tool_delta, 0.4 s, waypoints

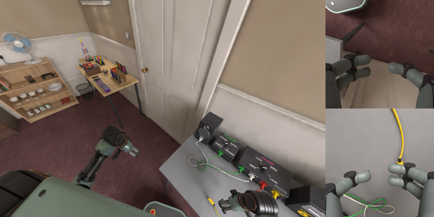R 336 751 67, -7 99 10, -92 -3 -40, 27, tips 0 -23 130, 12 21 130, -12 21 130. L -189 639 287, 8 99 15, -87 0 50, 27, tips 0 22 130, 12 -22 131, -12 -22 130. Base. Camera 815, 0 70 71, 100 0 0

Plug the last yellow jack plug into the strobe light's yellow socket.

R480554535500498479501t500500500i500500500m500500500 L500501500500500500499t500501500i500500500m500500500 B500500500
